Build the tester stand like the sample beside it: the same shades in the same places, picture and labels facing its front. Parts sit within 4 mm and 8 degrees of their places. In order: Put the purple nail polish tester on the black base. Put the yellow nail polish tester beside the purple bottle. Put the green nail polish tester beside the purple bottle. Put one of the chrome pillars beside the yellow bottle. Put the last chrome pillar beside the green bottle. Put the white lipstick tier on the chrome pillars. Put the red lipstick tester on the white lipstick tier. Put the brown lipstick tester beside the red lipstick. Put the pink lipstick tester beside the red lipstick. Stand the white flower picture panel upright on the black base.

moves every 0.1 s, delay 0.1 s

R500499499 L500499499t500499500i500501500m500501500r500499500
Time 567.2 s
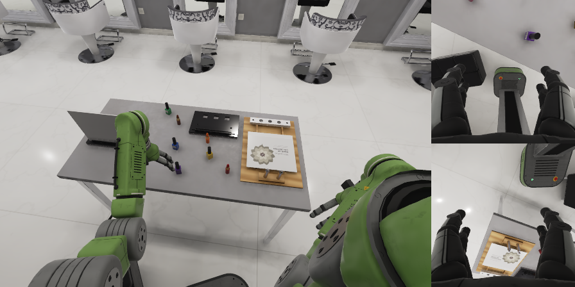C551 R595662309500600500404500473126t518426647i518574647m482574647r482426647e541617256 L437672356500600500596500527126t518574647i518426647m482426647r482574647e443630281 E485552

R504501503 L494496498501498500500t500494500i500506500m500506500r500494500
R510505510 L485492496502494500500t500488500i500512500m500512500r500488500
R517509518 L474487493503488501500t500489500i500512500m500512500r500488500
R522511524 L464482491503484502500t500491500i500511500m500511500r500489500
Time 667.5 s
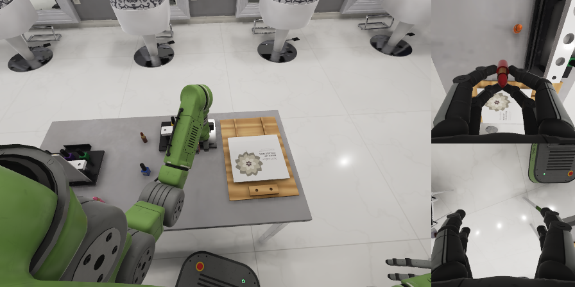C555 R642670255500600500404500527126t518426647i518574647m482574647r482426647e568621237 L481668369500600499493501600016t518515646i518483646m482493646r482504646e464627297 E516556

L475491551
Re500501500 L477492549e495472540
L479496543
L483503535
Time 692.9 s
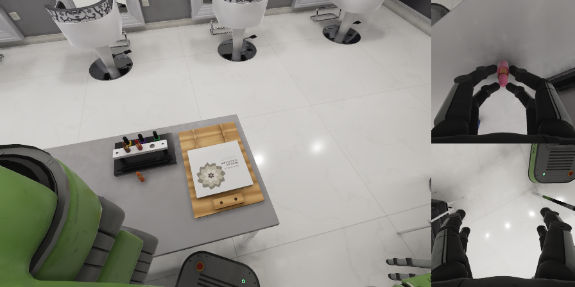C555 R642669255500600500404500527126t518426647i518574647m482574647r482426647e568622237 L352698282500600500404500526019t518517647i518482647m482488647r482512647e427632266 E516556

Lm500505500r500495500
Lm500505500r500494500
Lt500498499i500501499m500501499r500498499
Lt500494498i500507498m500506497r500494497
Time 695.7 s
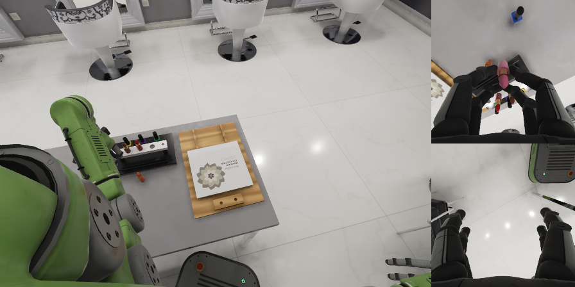C555 R642670255500600500404500527126t518426647i518574647m482574647r482426647e568623237 L408662348499600499408499539016t518516646i518484646m482494646r482505646e442622285 E516556

L539491545501503499500
L539494544501503499500
Re500501500 L537500542501503499500e508490530
L530511534
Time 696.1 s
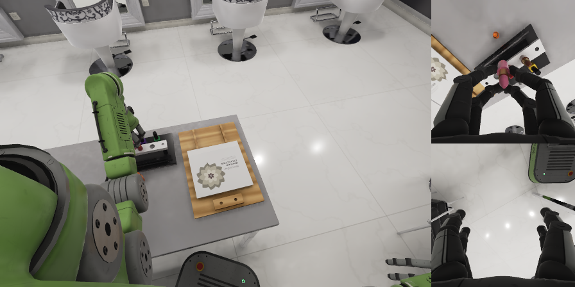C555 R642670255500600500404500527126t518426647i518574647m482574647r482426647e568623237 L425659368500600499409500542016t518516646i518484646m482494646r482505646e445618298 E516556

L519522521501501500500
L509525510
L503520503
L500513500
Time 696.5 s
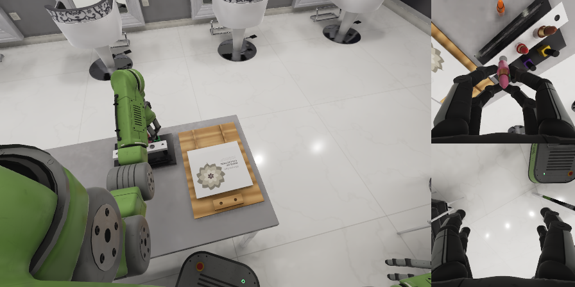C555 R642670255500600500404500527126t518426647i518574647m482574647r482426647e568623236 L432668376500600499410500543016t518516646i518484646m482494646r482505646e446621302 E516556

L499507499
L499504499
hold
hold
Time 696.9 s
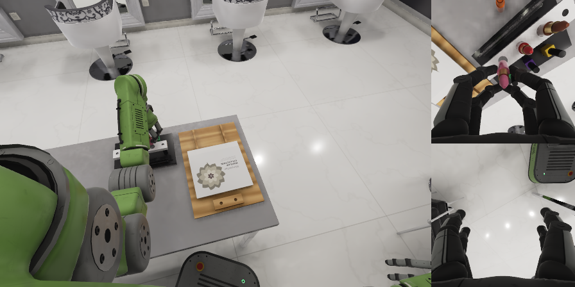C555 R642670255500600500404500527126t518426647i518574647m482574647r482426647e568623237 L432671376500600500410500543016t518516646i518484646m482494646r482505646e446622302 E516556

hold
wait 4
L500500498
hold
hold
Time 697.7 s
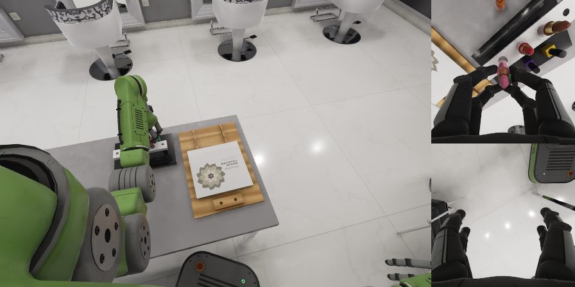C555 R642670255500600500404500527126t518426647i518574647m482574647r482426647e568623237 L432671376500600500410500543016t518516646i518484646m482494646r482505646e446622301 E516556

hold
L499504497501500500500
L499508496503500501500
L499511497
L500512498
